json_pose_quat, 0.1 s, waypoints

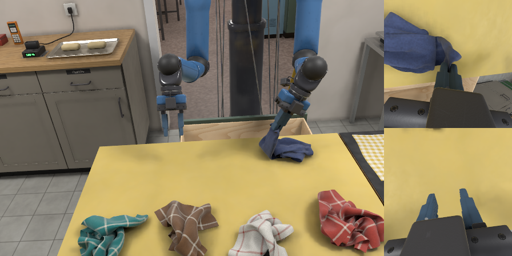R 536 -322 921, 50 0 -87, 0 -100 0, 40. L 521 22 908, 11 -49 -87, 6 -87 50, 4. Base. Camera 1492 -210 1547, -84 -4 -54, -1 100 -7
{"right": {"position": [0.536, -0.322, 0.921], "rotation": [0.001, 0.966, -0.001, 0.259], "gripper": 0.040}, "left": {"position": [0.521, 0.022, 0.908], "rotation": [0.255, 0.965, 0.044, 0.045], "gripper": 0.004}, "base": [0.000, 0.000, 0.000]}

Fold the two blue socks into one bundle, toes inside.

{"right": {"position": [0.537, -0.322, 0.920], "rotation": [0.001, 0.967, 0.000, 0.254]}, "left": {"position": [0.521, 0.055, 0.894], "rotation": [0.341, 0.940, 0.000, 0.025], "gripper": 0.000}, "base": [0.000, -0.001, 0.000]}
